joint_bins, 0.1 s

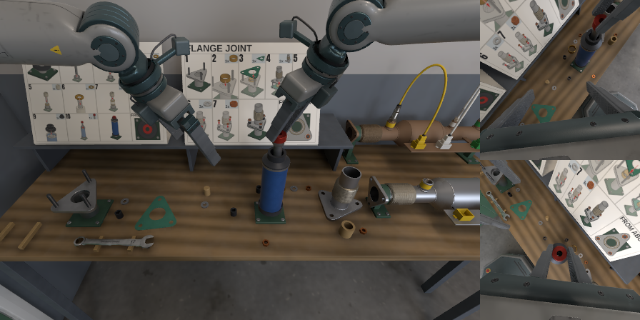R joints 124 36 -109 113 104 -61 -150, 597 -88 299, 29 28 -91, 70 -71 0, 35. L joints 121 40 -106 119 -81 63 33, 572 103 278, 29 -29 -91, -70 -71 0, 128. Torso joints 609. Base. Head 0 40. Camera 141 0 594, 77 0 -64, 0 -100 0

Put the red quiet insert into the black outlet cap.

126 128 127 130 124 130 130 0 128 128 128 128 128 128 128 255 128 128 128 128 128 128
